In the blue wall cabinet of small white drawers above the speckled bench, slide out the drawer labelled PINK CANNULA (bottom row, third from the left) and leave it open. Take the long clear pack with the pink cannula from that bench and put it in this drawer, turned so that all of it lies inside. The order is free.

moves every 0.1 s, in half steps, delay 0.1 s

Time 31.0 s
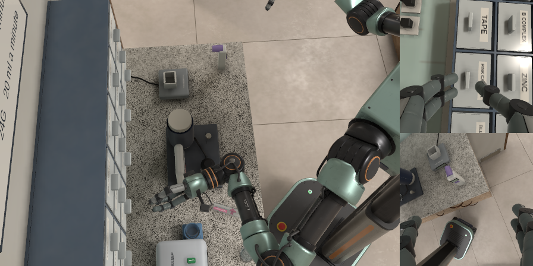C565 R555836541462590480523530593126t500425646i512574647m488574647e628813499 L462814340410500457500400500024t500521646i512480646m488480646e542797292

hold
hold
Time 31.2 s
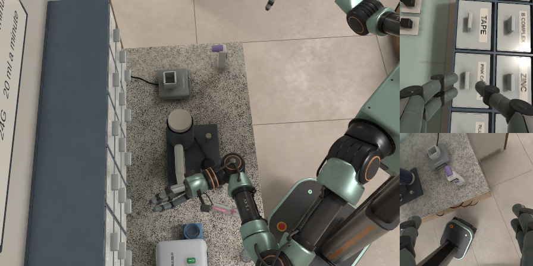C565 R555836541462590480523530593126t500425646i512574647m488574647e628813499 L462814340410500457500400500024t500521646i512480646m488480646e542796292

L476494493
L450492486
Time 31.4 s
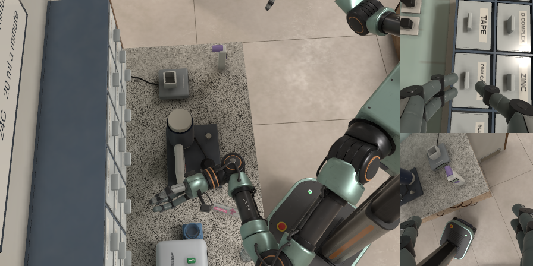C565 R555836541462590480523530593126t500425646i512574647m488574647e628813499 L462814340410500457500400500024t500521646i512480646m488480646e541795293

L438492486
L443494489
